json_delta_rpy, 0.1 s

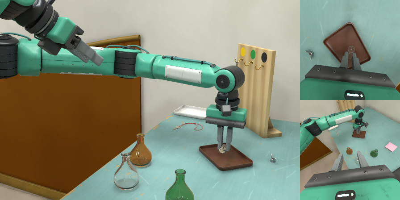R 472 231 332, 20 74 -64, 96 -26 0, 45. L 672 575 36, -1 0 -100, -99 -17 1, 13. Camera 997 -292 447, -55 79 -28, 82 57 0

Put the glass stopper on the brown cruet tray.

{"left": {"position": {"x": 0.1, "y": 0.0, "z": -3.8}, "grip": 0.00}}
